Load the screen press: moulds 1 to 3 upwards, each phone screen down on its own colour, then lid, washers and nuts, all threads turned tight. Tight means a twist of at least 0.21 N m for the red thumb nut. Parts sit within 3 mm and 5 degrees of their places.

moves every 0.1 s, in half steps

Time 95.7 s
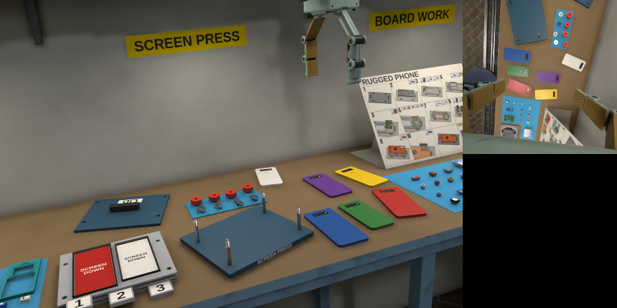C519 R557538504500600500468500595176e624395426

hold
B502500500
B508500500
B517500500
B526500500
B534500500
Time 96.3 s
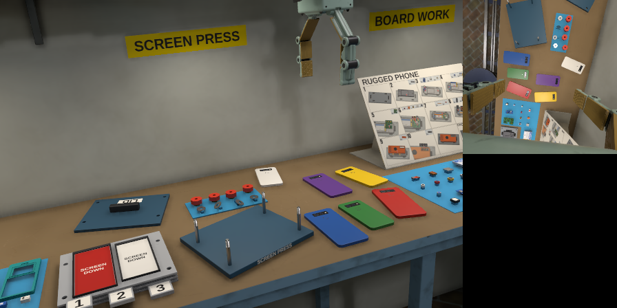C519 R551538502500600500468500595176e618395424

B542499500
B549499501
B555500501
B559500501
B563499500
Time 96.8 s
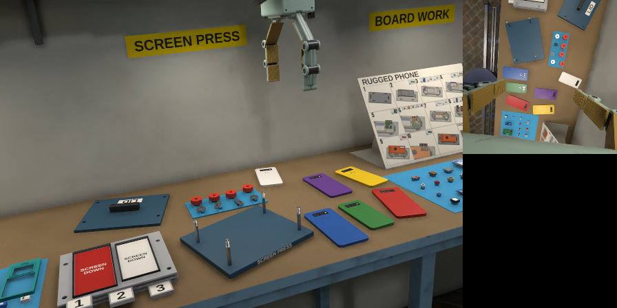C519 R527538494500600500468500595176e594395416

B567499500
B569499500
B570499501
B570500501
B569500501
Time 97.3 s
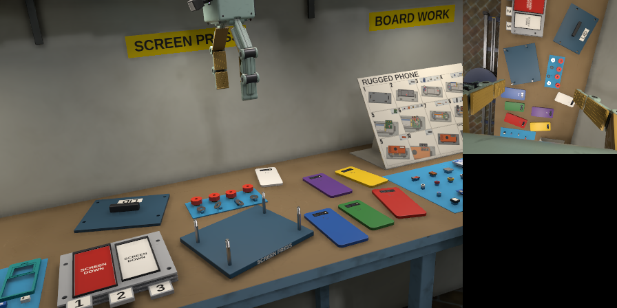C519 R493538483500600500467500595176e560395405

B567499500
B564499500
B559499500
B554499501
B547500501
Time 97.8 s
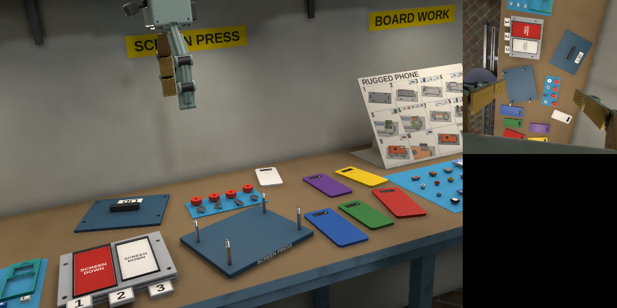C519 R462538473500600500467500595176e530395395

B540500500
B533499500
B525499500
B517500500
hold
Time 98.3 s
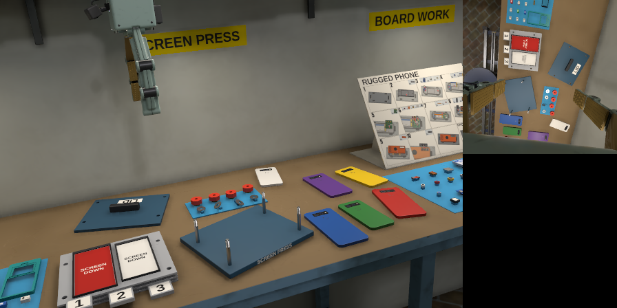C519 R447538467501600500467500594176e514396390

hold
hold
hold
hold
hold
hold
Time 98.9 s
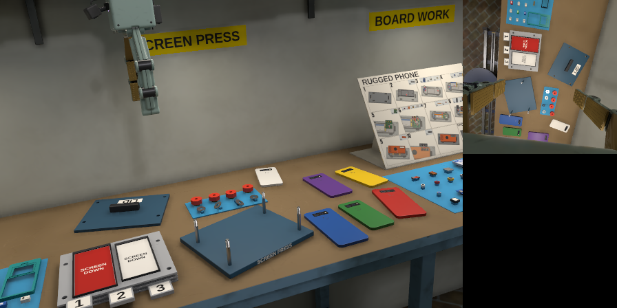C519 R447538467500600500467500595176e515395390

R500506500
R500516500e500516500
R500532500e500532500
R500544500e500544500
R500552500e497546503
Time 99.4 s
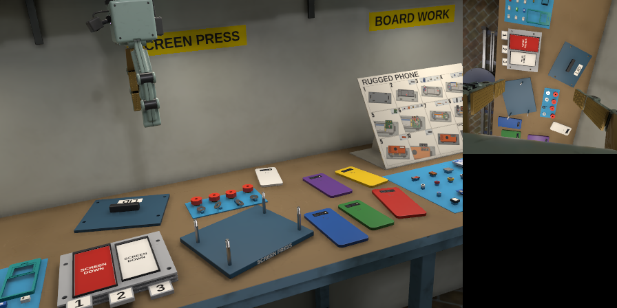C519 R447545467500600500467500595176e514401390

R500550500e499546501
R500548500e499546501
R500544500e500544500
R500544500e500542500
R500540500e500542500
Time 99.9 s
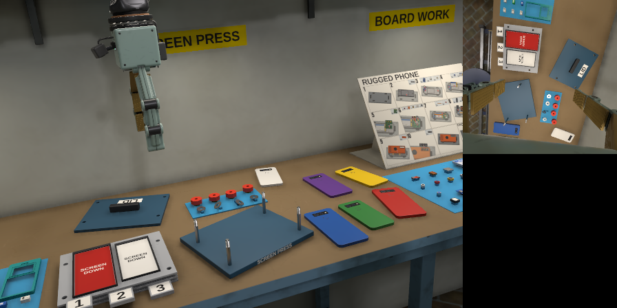C519 R447557467500600500467500595176e514413391

R500540500e500542500
R500542500e500542500
R500542500e500542500
R500542500e500542500
R500540500e500542500
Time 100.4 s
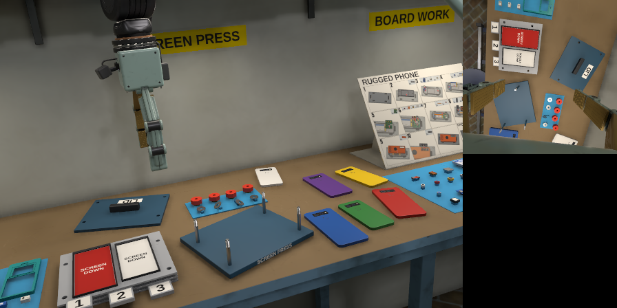C519 R447568467500600500467500595176e514423390

R500540500e500542500
R500532500e503540497
R500520500e503528497
hold
hold
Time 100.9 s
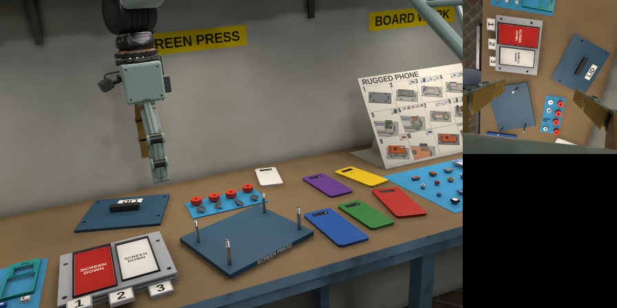C519 R447573467500600500467500595176e515431390

hold
hold
hold
R497496497500504500500
R496494493500510500500
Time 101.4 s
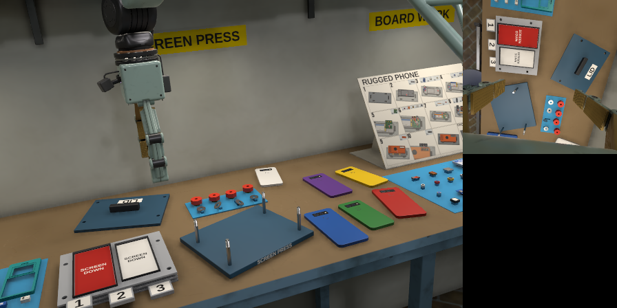C519 R446573467500600500469500595176e515431390

R492504480500524500500
R484522467500538500500
R475540452500554500500
R469548441500566500500
R469552435500574500500
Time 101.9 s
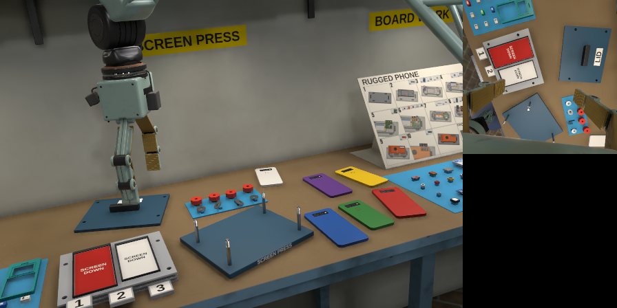C519 R441581456500600500513500599176e511431386

R469552435500576500500
R469552435499576501500
R466552435499574501500
R469552435499574501500
R467552436499572501500
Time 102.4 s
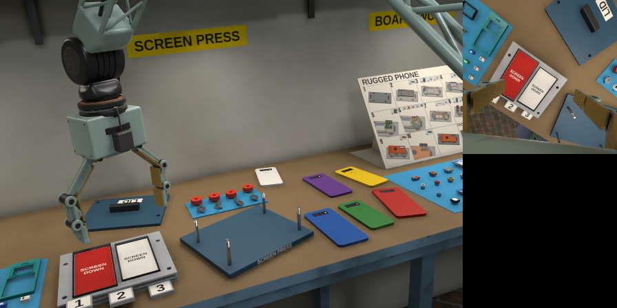C519 R433594439501600501573499568176e502433381

R473546445499564501500
R477538455499552501500
R484526467499538501500
R490516479499524501500
R494508489499512501500
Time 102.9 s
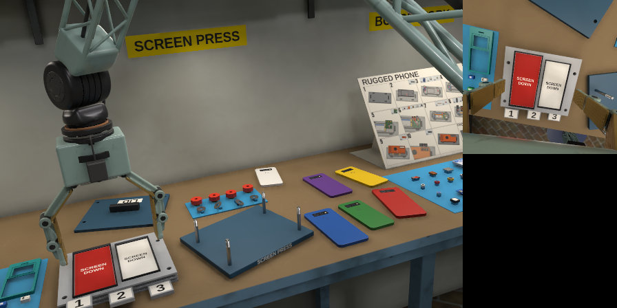C519 R428602430501600501593499537176e496436378

R497504494499506501500
hold
hold
hold
R500502500
hold
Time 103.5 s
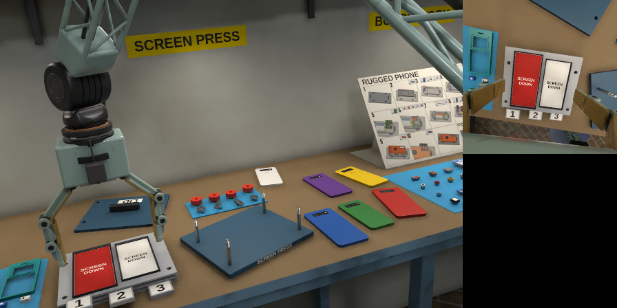C519 R428603430500600500594500535176e496436378

hold
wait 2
R499510499
R499520499
R497530500
R499532501
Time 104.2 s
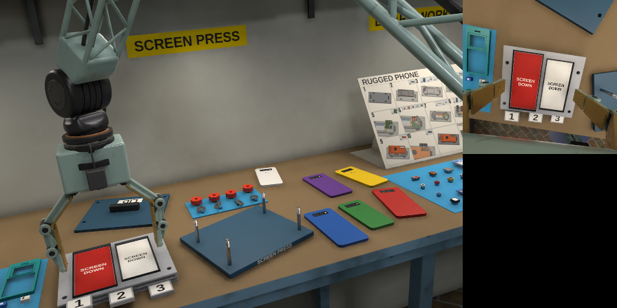C519 R428606430500600500594500535176e494438379

R499528501
R500518500
hold
R500502500
hold
R500502500500500500460
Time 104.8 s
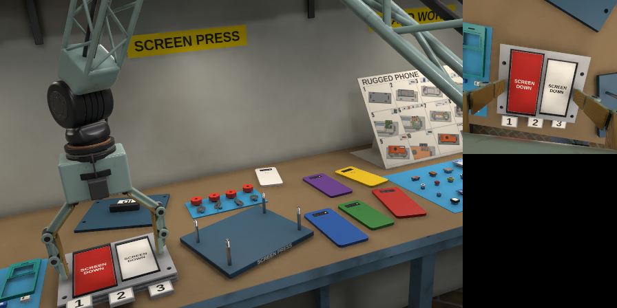C519 R427610430500600500594500535176e492440380

R500500500500500500460
R500500500500500500460
hold
R500500500500500500460
R500504500500500500490
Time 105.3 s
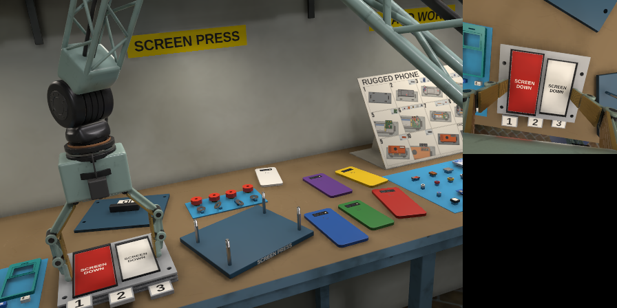C519 R427610430500600500594500535163e492440380

R500502500500500500490
R500502500500500500490
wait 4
R501490501
R508474503
R530450507500496500500
R554434514500492500500
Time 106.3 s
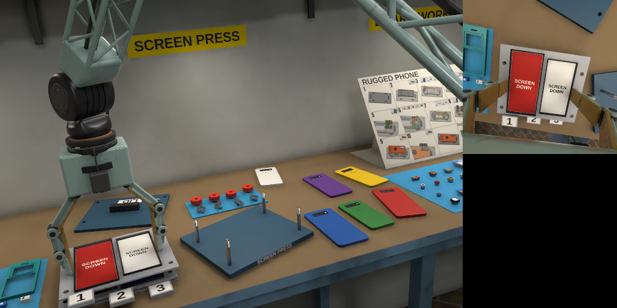C519 R430606430500600501593500536163e495437379

R576430523499490501500
R592440527499490499500
R602460531497488497500
R607476531499486496500
R610490531499486496500
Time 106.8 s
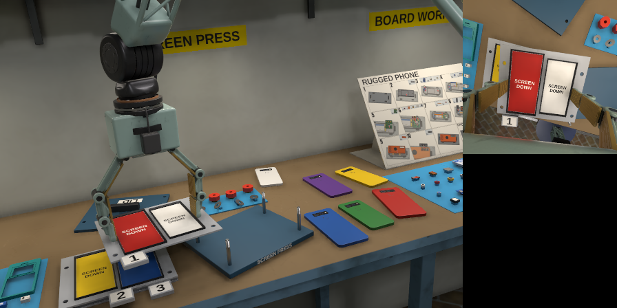C519 R453593437498600500589502546163e514425379

R612496530501486496500
R612498533501486496500
R607500531500488497500
R596498528500490497500
R582502523500490494500
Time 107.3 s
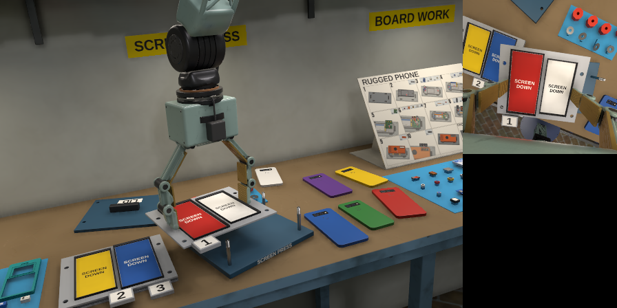C519 R480592445498600500583502556163e529419383

R557504517
R533508510501496496500
R516508504
R507506501
hold
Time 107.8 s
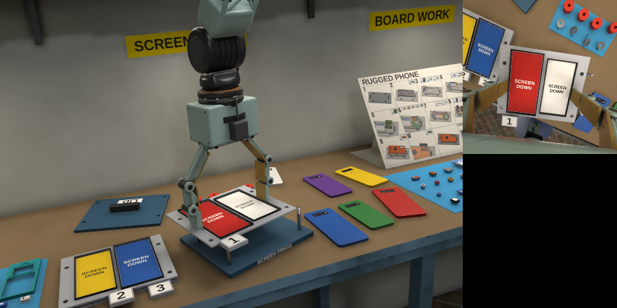C519 R489594447500600500581500559163e533419385

hold
R500498500
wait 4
R511498508
R521500516
R530500521
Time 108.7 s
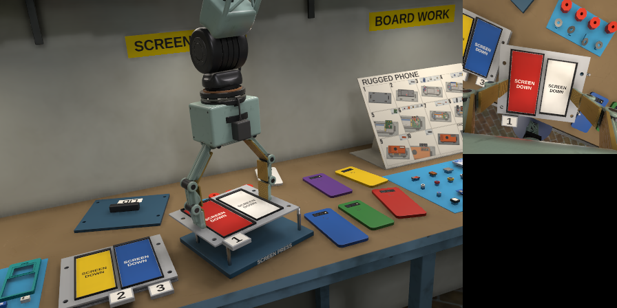C519 R491594449500600500580500559163e534419386

R528502523500498500500
R523502517
R514504511
R508506506
R504508501
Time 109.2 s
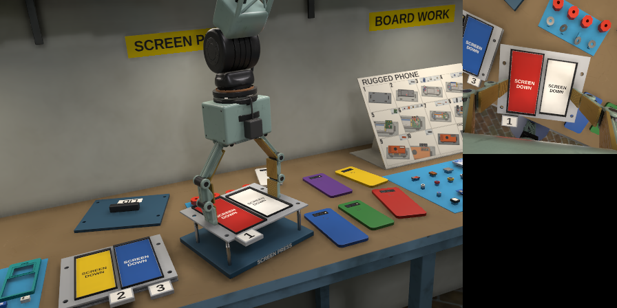C519 R496595452500600500580500560163e536420389

R500514500
R500520500
R500530500
R500538500
R500544500
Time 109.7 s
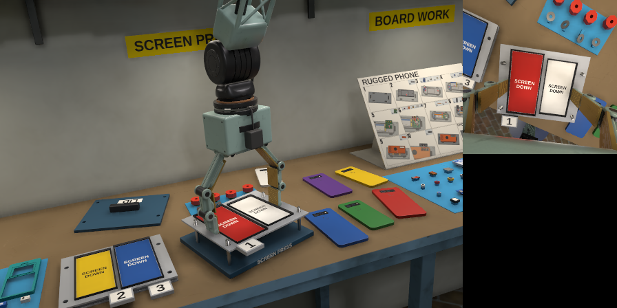C519 R496601452500600500580500560163e534423392

R501554501
R501538499
R500522500
R500514500
R500506500
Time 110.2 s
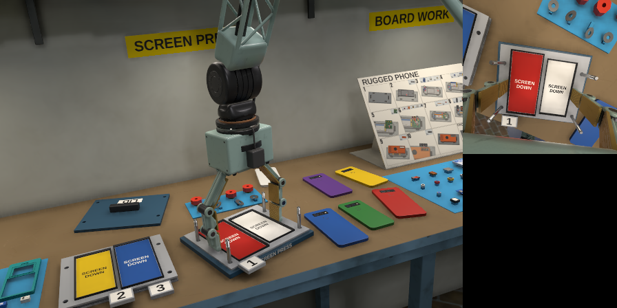C519 R496611453500600500580500560163e531428397

hold
hold
hold
hold
R500502500500500500510
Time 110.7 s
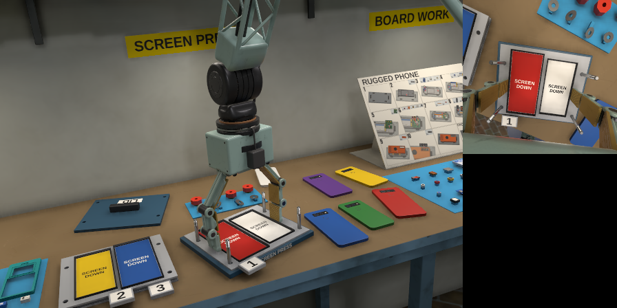C519 R496611452500600500580500560163e531428397

hold
hold
hold
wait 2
R504488501
R514474506500496500500
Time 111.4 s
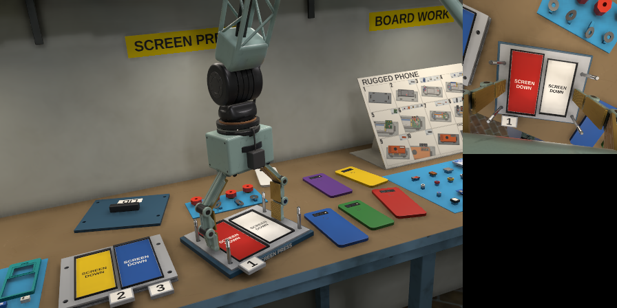C519 R497610452500600500580500560173e531427397

R538464513500488500500
R564464521499482499500
R588460528499476499500
R598456533500472500500
R603462533500470500500
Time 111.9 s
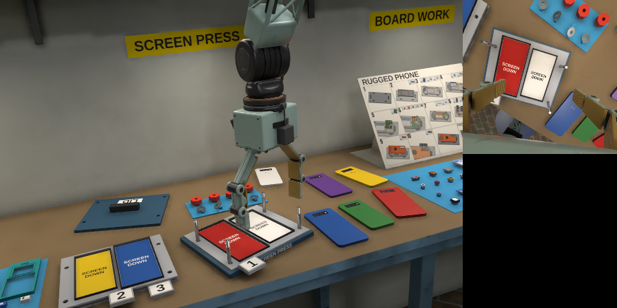C519 R514600458499600500568500573173e545421395

R606470535500470497500
R609484535500468497500
R610496537500468497500
R612508535500468497500
R610514537500470494500
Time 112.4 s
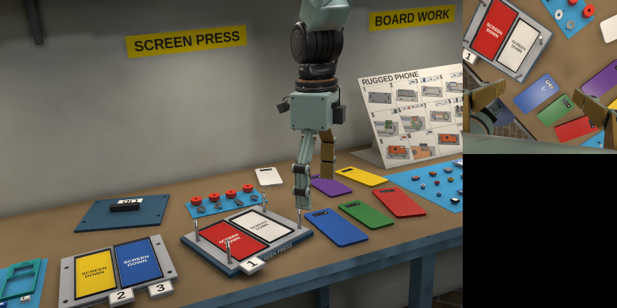C519 R541597467498600500545501590173e562419398

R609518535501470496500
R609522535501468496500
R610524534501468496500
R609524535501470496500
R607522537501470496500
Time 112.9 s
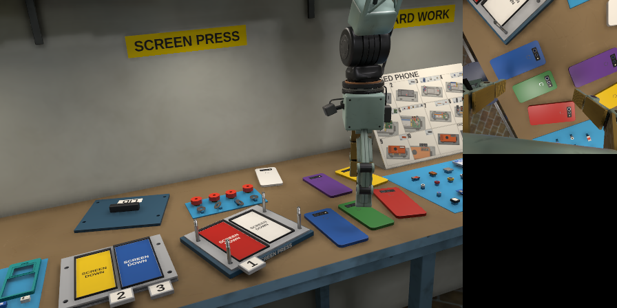C519 R569601476498600499518501598173e577423406

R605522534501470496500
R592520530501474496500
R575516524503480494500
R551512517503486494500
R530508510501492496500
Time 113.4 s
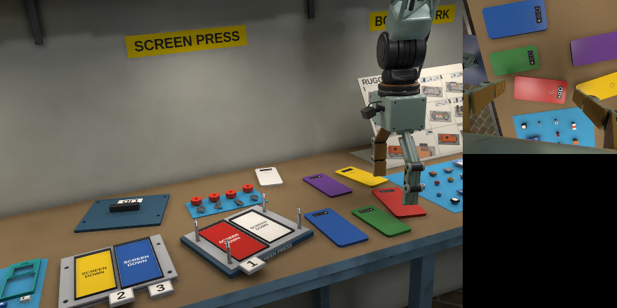C519 R590606483499600499496501600173e589427412

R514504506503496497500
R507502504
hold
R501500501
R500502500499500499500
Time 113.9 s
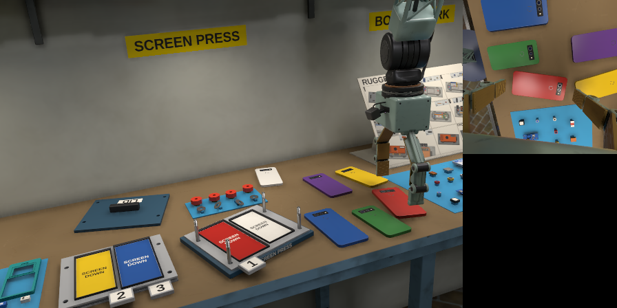C519 R593606484500600500494500600173e590428413

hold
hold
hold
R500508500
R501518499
